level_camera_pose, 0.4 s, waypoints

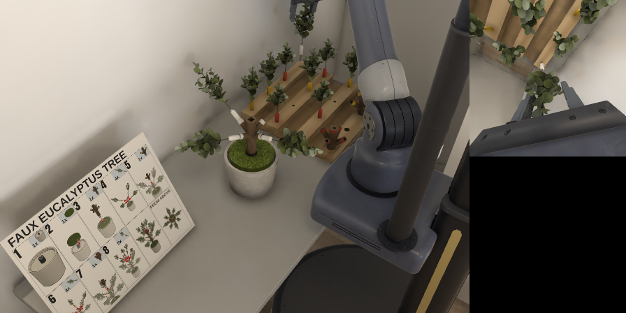R 213 931 1580, -7 98 17, -96 -2 -27, 54. Base. Camera 1173, 0 71 71, 100 1 0
R553733645493598517404498473054 B500500500

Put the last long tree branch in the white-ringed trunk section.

R553711628483599502404484479045
